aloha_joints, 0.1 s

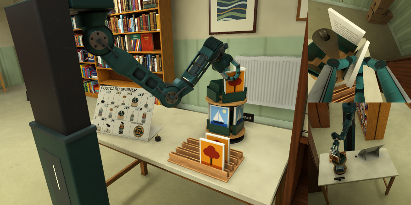R joints 36 39 99 44 -92 93, 617 -287 1072, 61 -37 -70, -56 -83 -5, 5, tips 0 -18 153, 6 3 151, -6 4 149. Torso joints 665. Base. Camera -429 -679 1333, 71 62 -32, 64 -77 -8
[0.630, 0.688, 1.731, 0.760, -1.611, 1.616, 0.03, 0.000, -0.018, 0.153, 0.006, 0.003, 0.151, -0.006, 0.004, 0.149, 0.665, 0.000, 0.000, 0.000]

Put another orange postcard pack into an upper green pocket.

[0.695, 0.787, 1.511, 0.944, -1.683, 1.394, 0.00, 0.000, -0.001, 0.145, -0.008, -0.008, 0.140, 0.006, -0.003, 0.141, 0.665, 0.000, 0.000, 0.001]
